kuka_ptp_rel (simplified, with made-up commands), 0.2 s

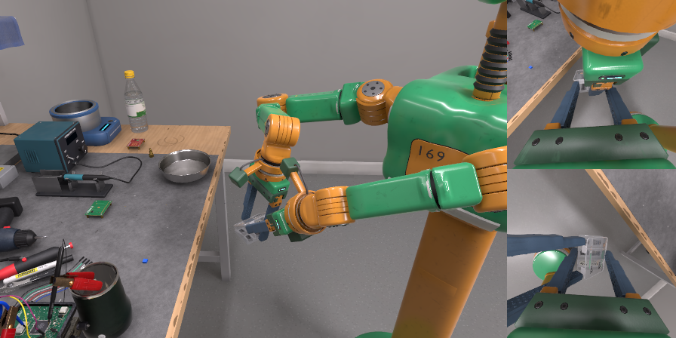R joints 60 64 -55 125 71 -108 -122, 332 -267 63, 12 -19 -97, -12 -98 18, 53. L joints 104 -17 -127 65 -1 26 -73, 336 -237 89, -10 -76 -65, -99 12 0, 47. Torso joints 711. Camera 715 166 545, -57 -64 -51, -75 67 -1

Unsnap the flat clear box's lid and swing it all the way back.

R: PTP_REL {A1 -0.02, A2 0.03, A3 -0.01, A4 0.09, A5 -0.03, A6 -0.01, A7 0.08}
R: GRIP(48.4)
L: PTP_REL {A1 0.21, A2 0.06, A3 0.06, A4 0.24, A5 0.00, A6 -0.08, A7 0.13}
L: GRIP(37.0)
